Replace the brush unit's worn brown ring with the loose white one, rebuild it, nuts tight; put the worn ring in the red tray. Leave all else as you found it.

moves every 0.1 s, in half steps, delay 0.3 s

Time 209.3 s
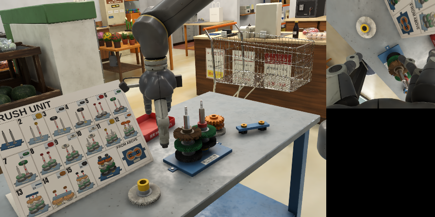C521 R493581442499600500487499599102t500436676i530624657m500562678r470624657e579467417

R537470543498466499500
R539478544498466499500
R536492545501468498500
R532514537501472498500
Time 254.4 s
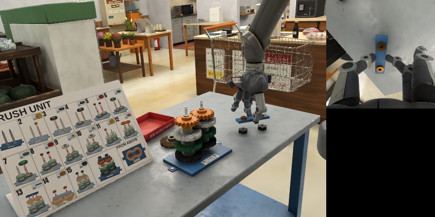C521 R576605506499600500480500598024t500475675i530602674m500523677r470596676e601462446

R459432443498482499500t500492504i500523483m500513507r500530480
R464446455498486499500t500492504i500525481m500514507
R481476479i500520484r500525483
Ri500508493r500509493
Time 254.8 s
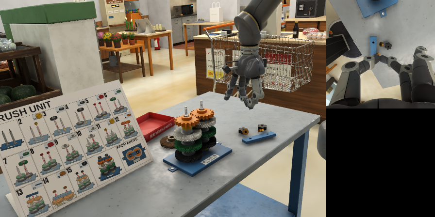C521 R568587495500600501468499595000t500486672i530602674m500506672r470595676e610455433

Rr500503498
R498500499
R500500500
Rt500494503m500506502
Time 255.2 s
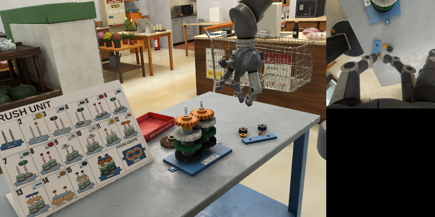C521 R564582491500600500464500593017t500479675i530625657m500519678r470624657e613453428

Rt500476507m500525506
Rt500452506m500544505
Rt500441500m500558500
Rt500451495m500545495
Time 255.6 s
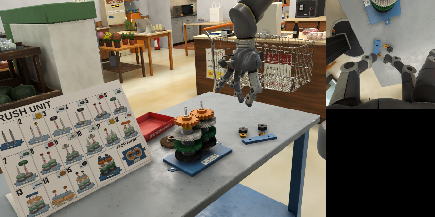C521 R564582491500600500464500593019t500478676i530625656m500520678r470625657e613453428

Rt500469494m500530494
hold
Rt500491497
Rt500496498m500500499
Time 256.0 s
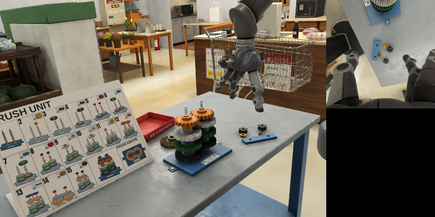C521 R564582491500600500464500593138t500419680i530625656m500581681r470625657e613453428

R510500498500472500500t500507498m500491499
R524502496500434500500t500510499m500489500
R531506497500412500500t500510499m500489500
R528510500500406500500t500509499m500489500
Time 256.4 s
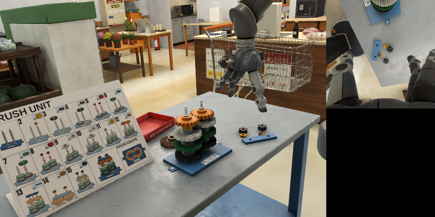C521 R565582491500600500461500592152t500409677i530625656m500588679r470625657e613453428

R524514499500406500500t500508499m500489499
R520518498500406500500t500507500m500490500
R517522498500406500500t500506500m500489500
R514526499500406500500t500507500m500488500
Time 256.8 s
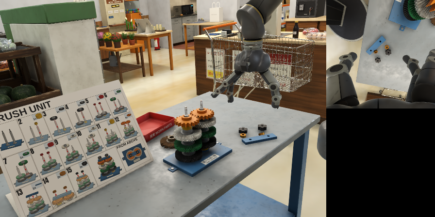C521 R570583490500600500417500556132t500420676i530625656m500575679r470625657e617453428

R511530499500404500500t500508500m500489500
R508534499500402500500t500508500m500489500
R507536501500402500500t500509499m500488499
R507538501500400500500t500509499m500488495
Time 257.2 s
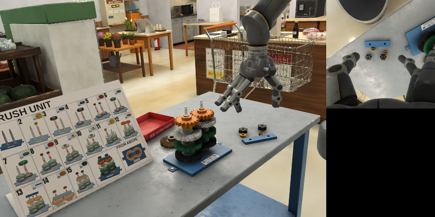C521 R574588490500600500401500487110t500428676i530625656m500562678r470625657e617453430

R506536499500398500500t500509500m500488490
R507540498501398498500t500510500m500487483
R507546501502396501500t500510500m500489486
R506550499500408500500t500510499m500497492
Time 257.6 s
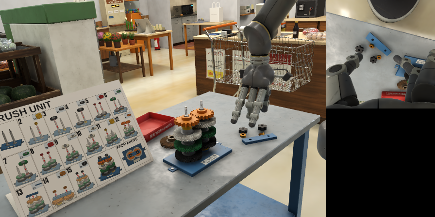C521 R576597489500600499446499416083t500439676i530625656m500545675r470625657e615454435

R504548498500442500500t500511492m500497498e482516534
R501540498502472501500t500512487m500498500e481514526
R500520500502490501500t500513484m500497500e490508512
Rt500511490
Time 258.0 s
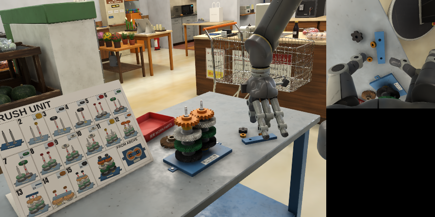C521 R577607489501600500515500401061t500450675i530625657m500533660r470625657e613457443

Rt500503501i500498502m500494498r500498501
Rt500497503i500499500m500499500r500499500
Rt500499497r500501499
Rt500501495
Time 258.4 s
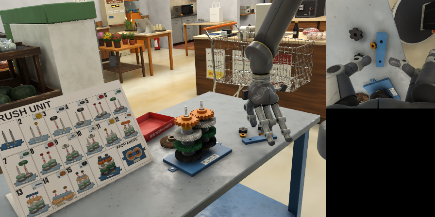C521 R577611489500600500523500403044t500464661i530625657m500531660r470625657e610459447

Rt500503496m500502500
Rt500499500m500499499r500499501
Rt500503500i500503498m500493497r500495504
Rt500502500m500501500r500499500
R498514496500510500500i500505496m500502501r500501499
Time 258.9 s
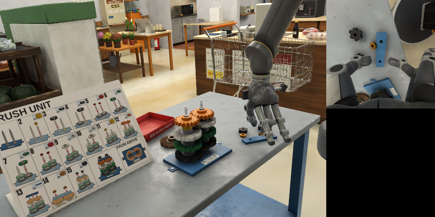C521 R577611489500600500522500402042t500465658i530619662m500530660r470625656e610459447

R496534492500522500500i500504496
R498542493500520500500
R498536496i500502498
R501524498500502500500i500504496
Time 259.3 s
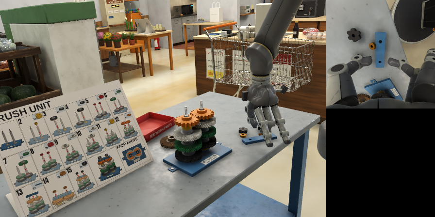C521 R577613489500600500517500401039t500467658i530623658m500529659r470624657e610460447

R500516500
R500512500
R500512500i500503497
R501508498
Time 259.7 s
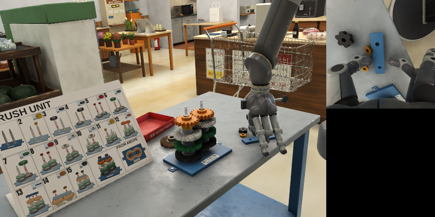C521 R576620488500600500510500400040t500467658i530622660m500530660r470625656e605463452

hold
hold
Rt500506500m500495500
Rt500513500m500489500
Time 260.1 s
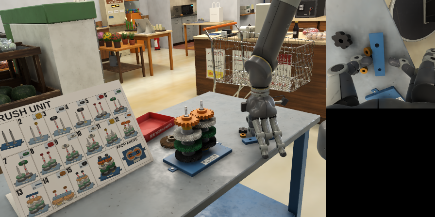C521 R576622488500600500510500400040t500467658i530621660m500530660r470625656e604465454

Rt500509500m500492500
Rt500499499i500503497m500501499r500498502
R500502500t500497499i500499500m500499498r500493506
Rt500499498i500495504m500497497r500493506
Rt500504499i500493505m500493498r500492506
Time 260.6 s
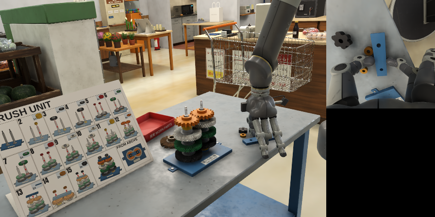C521 R576622488500600500510500400026t500474658i530621660m500524660r470625656e604464454

Ri500494504r500492506
Rt500505499i500496502r500492506
Rt500505499m500494499r500492506
Ri500503498m500494498
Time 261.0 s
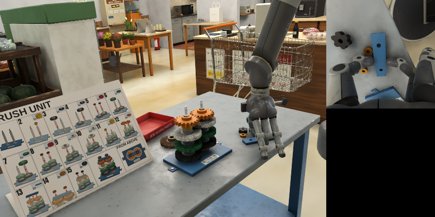C521 R576623488500600500510500400027t500473657i530613667m500523658r470618662e603465454

R500500500i500504497r500492505
R500494497t500505498i500504497m500493497r500492505
R502488494r500492505
R502484494r500492505
